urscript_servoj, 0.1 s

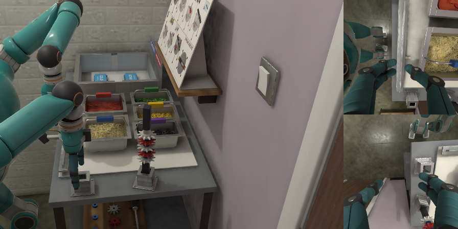R joints 114 108 -62 128 -63 98 140, 363 -328 989, 0 0 -100, 0 100 0, 77, tips 0 -47 146, 12 46 147, -12 46 147. L joints 151 46 -87 127 -62 74 107, 299 -4 963, 5 1 -100, 100 -1 5, 18, tips 0 18 145, 12 -16 146, -12 -17 146. Torso joints 373. Base. Camera 438 -1108 1631, 19 84 -51, 98 -19 5
servoj([1.9866, 1.8888, -1.0867, 2.2348, -1.1080, 1.7033, 2.4485]) # right
rq_move(100) # right
set_thumb([0.000, -0.047, 0.146]) # right
set_index([0.012, 0.046, 0.147]) # right
set_middle([-0.012, 0.046, 0.147]) # right
servoj([2.6268, 0.7995, -1.5233, 2.2150, -1.0761, 1.2870, 1.8687]) # left
rq_move(219) # left
set_thumb([0.000, 0.018, 0.145]) # left
set_index([0.012, -0.016, 0.146]) # left
set_middle([-0.012, -0.017, 0.146]) # left
set_torso([0.373])
set_base([0.000, 0.000, 0.0000])

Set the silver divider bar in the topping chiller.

set_thumb([0.000, -0.048, 0.146]) # right
servoj([2.5782, 0.7668, -1.5819, 2.2569, -1.1930, 1.2262, 1.9269]) # left
set_thumb([0.000, 0.019, 0.146]) # left
set_index([0.012, -0.017, 0.146]) # left
set_middle([-0.012, -0.017, 0.147]) # left
